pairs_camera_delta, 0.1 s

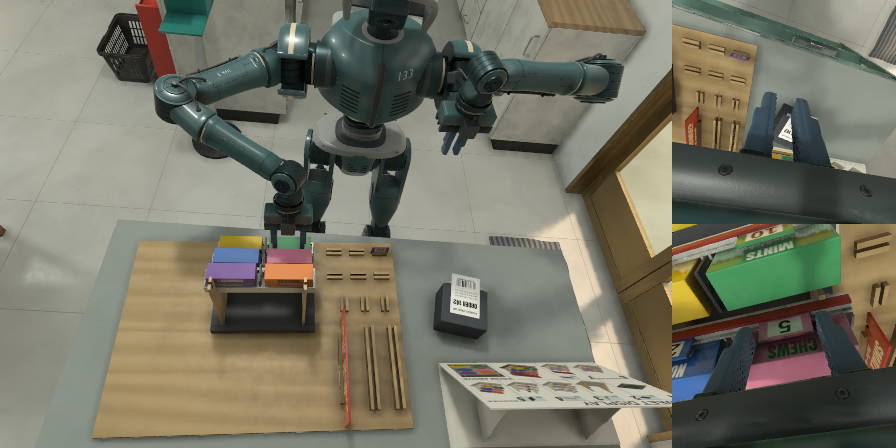R -118 55 1061, -8 74 66, 100 3 8, 56. L 263 -173 975, -9 53 84, 99 1 11, 16. Base. Camera 1086, 9 -54 -84

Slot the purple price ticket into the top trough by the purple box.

R: position x=+9 y=-24 z=-35 rotation rx=+0.0 ry=+0.1 rz=-0.1 | L: position x=+0 y=+0 z=+0
